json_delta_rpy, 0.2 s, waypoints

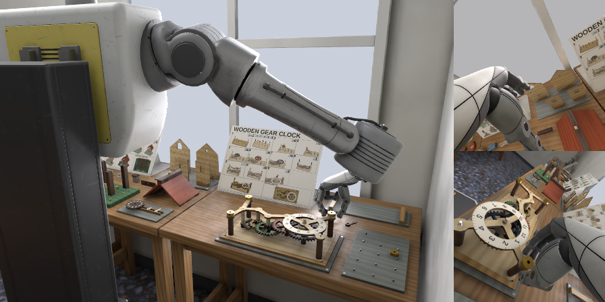R 489 -497 95, 1 -1 -100, 19 98 -1, 29, tips 15 28 134, 25 73 136, 7 73 135, -11 43 72. L 649 201 370, 0 0 -100, -100 0 0, 104, tips 9 10 133, 25 -112 135, 6 -113 135, -11 -113 131. Base. Camera -565 -525 607, 90 32 -29, 33 -94 -2

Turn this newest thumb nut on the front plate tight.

{"right": {"position": {"x": 2.3, "y": 0.2, "z": 2.5}, "rotation": {"roll": 0.5, "pitch": 0.7, "yaw": 30.0}, "thumb": {"thumb_x": -0.2, "thumb_y": -0.1, "thumb_z": 0.0}, "index": {"index_x": -0.3, "index_y": 0.7, "index_z": 0.0}, "middle": {"middle_x": 0.0, "middle_y": 0.4, "middle_z": -0.8}, "ring": {"ring_x": 0.0, "ring_y": 0.4, "ring_z": -0.4}}, "left": {"position": {"x": -0.4, "y": -0.1, "z": 0.3}, "rotation": {"roll": -0.1, "pitch": -0.1, "yaw": 0.0}}, "base": {"forward": 0.1, "left": -0.1, "turn_left": 0.0}}
